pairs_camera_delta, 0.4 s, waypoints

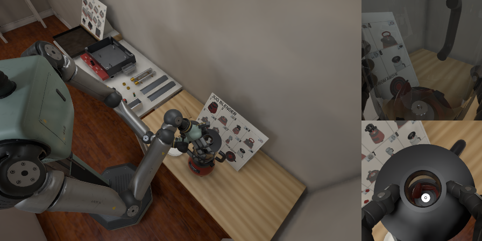R 125 87 872, 66 40 63, -1 85 -53, 53, tips 0 -35 145, 23 77 145, 0 36 147, -23 78 145. L 124 147 969, 98 17 -11, -20 83 -52, 119, tips 0 71 145, 23 -67 146, 0 -66 147, -23 -65 146. Base. Camera 1131, 0 -54 -84

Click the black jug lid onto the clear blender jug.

R: position x=+0 y=+3 z=+6 rotation rx=-0.1 ry=-0.1 rz=+0.1 grip=+11 thumb thumb_x=+0 thumb_y=-6 thumb_z=+0 index index_x=+0 index_y=+16 index_z=-9 middle middle_x=+0 middle_y=+4 middle_z=+0 ring ring_x=+0 ring_y=+19 ring_z=-12 | L: position x=+0 y=+0 z=+1 rotation rx=-0.1 ry=+0.0 rz=-0.1 grip=-15 thumb thumb_x=+0 thumb_y=-32 thumb_z=+5 index index_x=+0 index_y=+19 index_z=+3 middle middle_x=+0 middle_y=+17 middle_z=+3 ring ring_x=+0 ring_y=+17 ring_z=+3 | base forward=+0 left=+0 turn_left=+0.0
